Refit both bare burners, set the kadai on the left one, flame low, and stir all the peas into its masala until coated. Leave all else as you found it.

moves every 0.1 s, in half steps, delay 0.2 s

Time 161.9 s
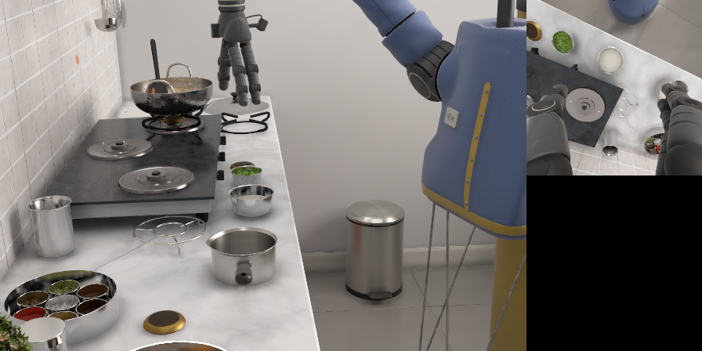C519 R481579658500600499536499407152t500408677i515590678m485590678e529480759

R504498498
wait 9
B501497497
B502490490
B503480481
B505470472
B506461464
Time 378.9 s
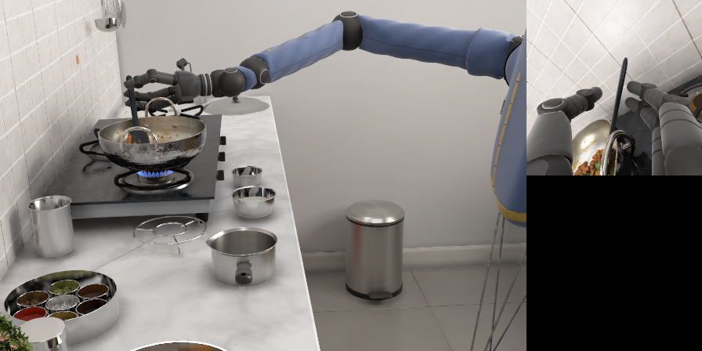C519 R411589713403500475483571568040t500468677i515530678m485530678e566569819

hold
hold
R513498500
R534498506
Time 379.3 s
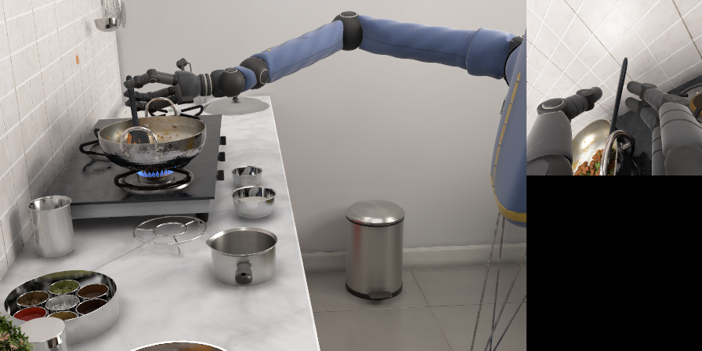C519 R411589713403500475483571568040t500468677i515530678m485530678e566569819

R550494512
R554490512
R559484512e529490537
R569474514e535482541
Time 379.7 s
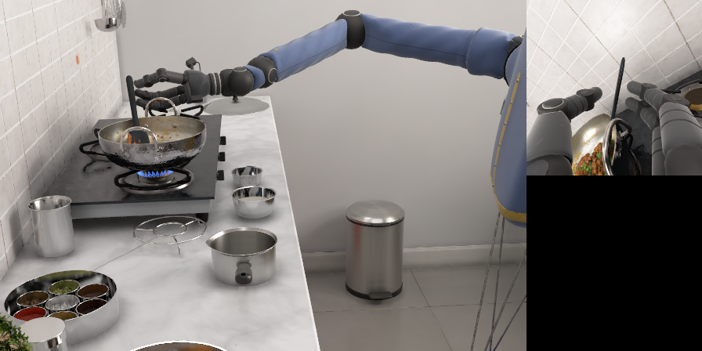C519 R418588716403500476483571568040t500468677i515530678m485530678e569569824

R578462518e543478548
R585452519
R577452517
R561464511
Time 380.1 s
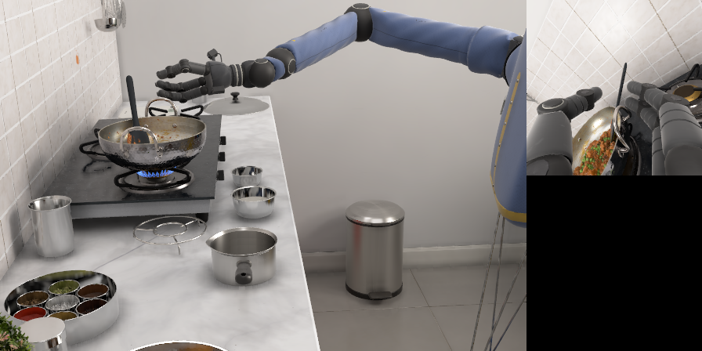C519 R434583719403500476483571568040t500468677i515530678m485530678e577565833

R536476505
R515488499
hold
R501498497
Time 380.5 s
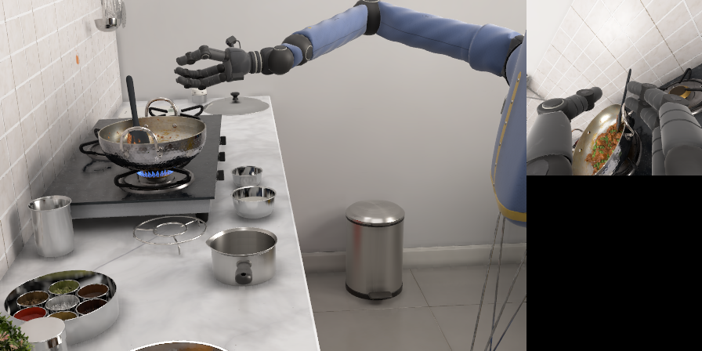C519 R445576722403500475482571568040t500468677i515530678m485530678e585561841

hold
hold
hold
R503496496
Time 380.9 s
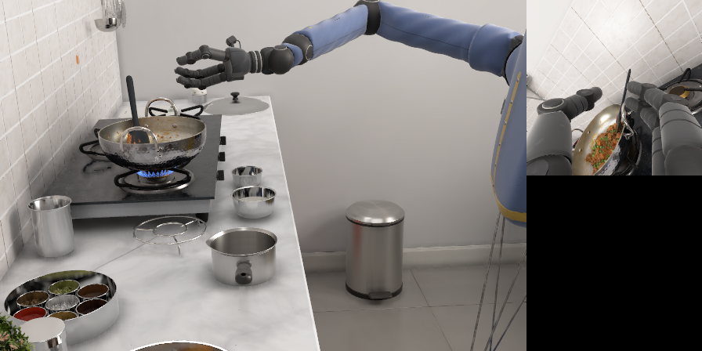C519 R445576722403500475483571568040t500468677i515530678m485530678e586561841

hold
hold
hold
hold
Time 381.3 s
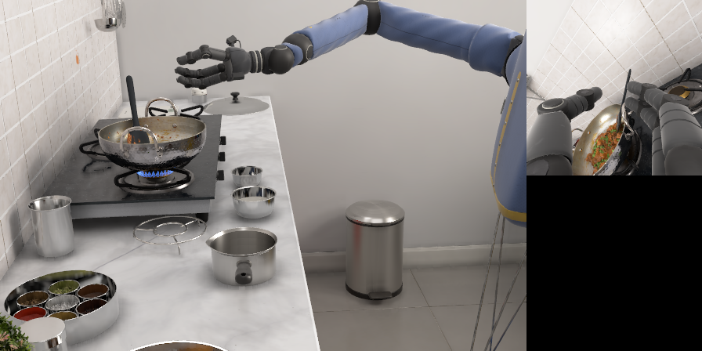C519 R445576722403500475483571568040t500468677i515530678m485530678e586561841

hold
hold
hold
hold
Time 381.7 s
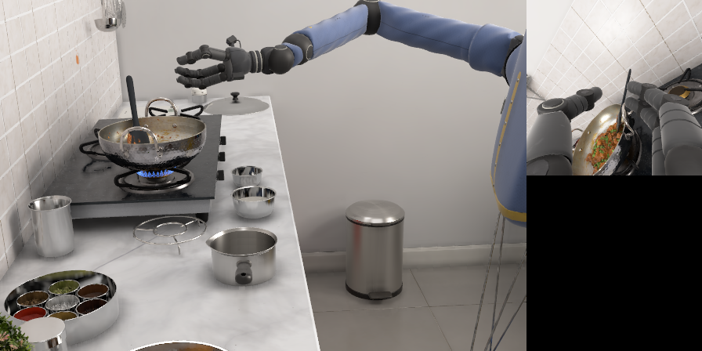C519 R445576722403500475483571568040t500468677i515530678m485530678e586561841

hold
hold
hold
hold
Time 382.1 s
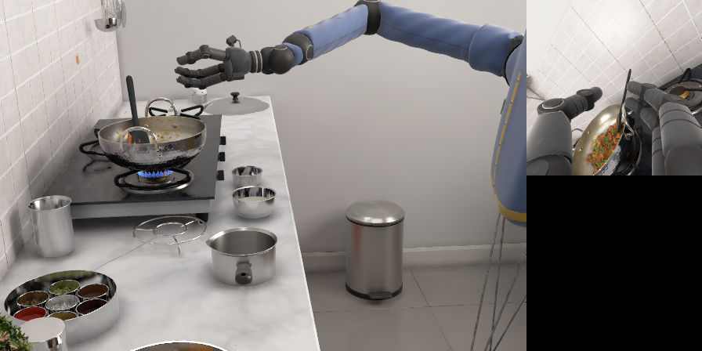C519 R445576722403500475483571568040t500468677i515530678m485530678e586561841

hold
hold
hold
hold
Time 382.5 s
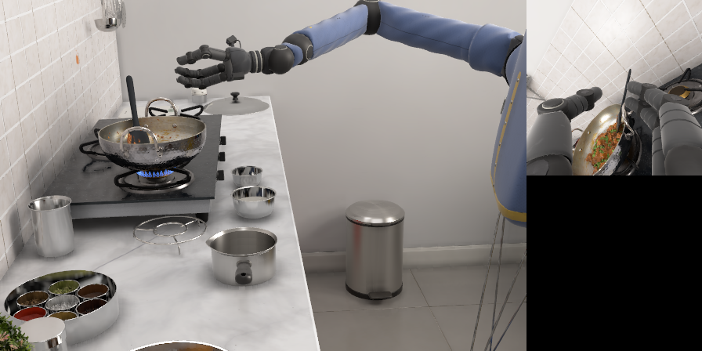C519 R445576722403500475483571568040t500468677i515530678m485530678e586561841

hold
hold
hold
hold
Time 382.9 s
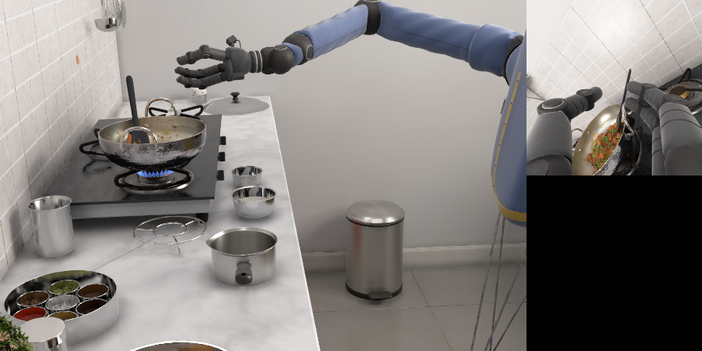C519 R445576722403500475483571568040t500468677i515530678m485530678e586561841

done
